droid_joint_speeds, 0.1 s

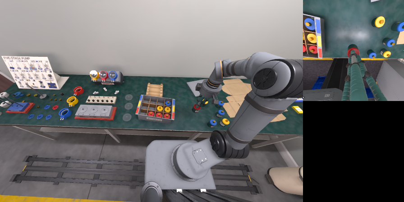R joints 70 -68 10 119 -16 59 -62, 399 -159 178, -1 0 -100, 70 -72 0, 15. Torso joints 741. Base. Head 0 54. Camera 13 169 765, 58 0 -81, 0 -100 0

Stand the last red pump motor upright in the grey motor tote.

[-0.42, -0.32, -0.11, 0.16, 0.02, -0.05, 0.75, 1.00, 0.000, 0.000, 0.000, 0.00, 0.00, 0.00]
